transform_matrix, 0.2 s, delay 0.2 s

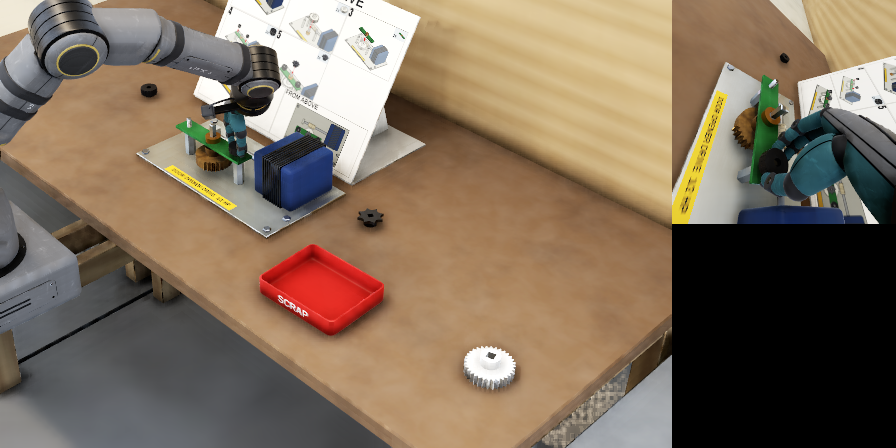R 512 -56 81, 0 -1 -100, 45 89 -1, 23, tips 12 20 104, 20 56 105, 5 56 105. Base. Camera -460 -1306 1058, 56 58 -58, 73 -68 2
matrix: -0.893 0.451 -0.001 0.512 0.451 0.893 -0.006 -0.056 -0.002 -0.006 -1.000 0.081; gripper: 0.023; thumb: 0.012 0.020 0.104; index: 0.020 0.056 0.105; middle: 0.005 0.056 0.105
base: 0.000 0.000 0.000

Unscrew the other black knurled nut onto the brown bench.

matrix: -0.826 -0.563 0.004 0.512 -0.563 0.826 0.001 -0.056 -0.004 -0.002 -1.000 0.081; gripper: 0.007; thumb: 0.012 0.035 0.100; index: 0.019 0.051 0.103; middle: 0.005 0.049 0.103
